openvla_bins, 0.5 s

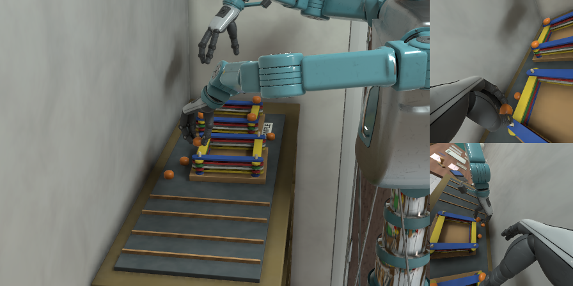R 19 -249 1906, 0 91 41, -73 28 -62, 96, tips 15 -12 123, 21 106 124, 4 106 125. L -45 -10 1782, 0 91 41, 82 23 -53, 20, tips 16 -29 124, 24 -64 125, 6 -63 125. Base. Camera 834, -1 -91 -41

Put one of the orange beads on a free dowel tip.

128 128 128 128 128 128 255 128 128 128 128 128 128 128 128 128 213 129 107 128 181 152 12 127 127 128 128 129 129 128 129 128 128 128 128
